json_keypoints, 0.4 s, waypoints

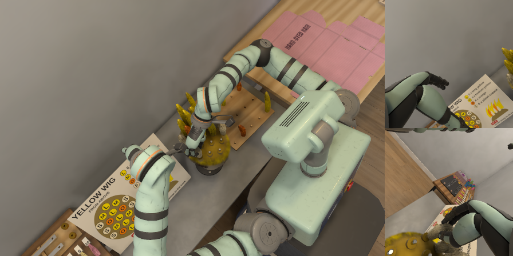R 386 123 352, -1 1 -100, 5 100 1, 12, tips 12 28 104, 20 51 105, 6 55 105. L 419 276 540, 0 0 -100, -100 0 0, 81, tips 13 10 103, 18 -89 104, 3 -90 105. Base. Camera 93 340 1302, 34 -26 -91, -78 -61 -12
{"right": {"points": [387.3, 121.4, 472.3, 384.7, 106.5, 352.2, 386.3, 138.7, 352.5], "thumb": [12.2, 28.1, 103.9], "index": [20.0, 51.4, 104.8], "middle": [5.7, 54.5, 105.3]}, "left": {"points": [419.4, 275.9, 659.8, 369.0, 275.7, 539.9, 469.6, 275.8, 539.8], "thumb": [12.7, 10.3, 103.3], "index": [17.8, -89.0, 104.3], "middle": [3.4, -89.5, 105.2]}, "base": [0.0, 0.0, 0.000]}

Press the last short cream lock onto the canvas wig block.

{"right": {"points": [387.6, 120.0, 471.0, 384.6, 110.8, 351.0, 385.8, 130.8, 351.1], "thumb": [13.3, 48.2, 96.2], "index": [18.4, 44.9, 102.2], "middle": [4.8, 40.3, 99.0]}, "left": {"points": [418.9, 274.9, 660.2, 368.5, 274.8, 540.3, 469.1, 274.9, 540.2]}, "base": [1.0, 0.1, 0.000]}
